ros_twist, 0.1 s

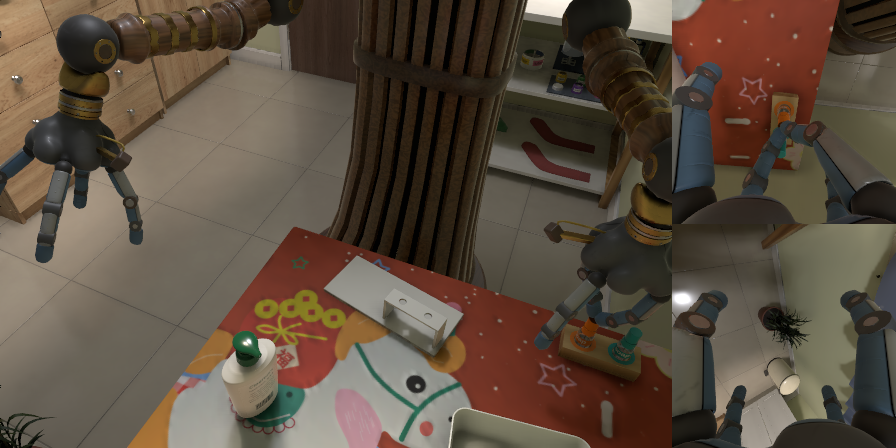R 706 -301 199, 50 -5 -87, 54 -76 35, 195, tips 0 -110 179, 110 0 179, 0 109 179, -110 0 179. L 378 494 108, 0 0 -100, -56 -83 0, 0, tips 0 6 179, 116 0 177, 0 -8 179, -119 0 176. Base. Camera 1004 375 762, -63 -36 -69, -50 87 0

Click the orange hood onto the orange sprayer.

right_twist: {linear: {x: 0.000, y: 0.000, z: 0.000}, angular: {x: 0.00, y: 0.00, z: 0.00}}
right_gripper: {position: 0.195}
right_thumb: {thumb_x: 0.000, thumb_y: 0.000, thumb_z: 0.000}
right_index: {index_x: 0.000, index_y: 0.000, index_z: 0.000}
right_middle: {middle_x: 0.000, middle_y: 0.000, middle_z: 0.000}
right_ring: {ring_x: 0.000, ring_y: 0.000, ring_z: 0.000}
left_twist: {linear: {x: 0.002, y: 0.005, z: 0.037}, angular: {x: 0.00, y: 0.00, z: 0.00}}
left_gripper: {position: 0.001}
left_thumb: {thumb_x: 0.000, thumb_y: 0.000, thumb_z: 0.000}
left_index: {index_x: 0.000, index_y: 0.000, index_z: 0.000}
left_middle: {middle_x: 0.000, middle_y: 0.000, middle_z: 0.000}
left_ring: {ring_x: 0.000, ring_y: 0.000, ring_z: 0.000}
cmd_vel: {linear: {x: 0.000, y: 0.000}, angular: {z: 0.00}}
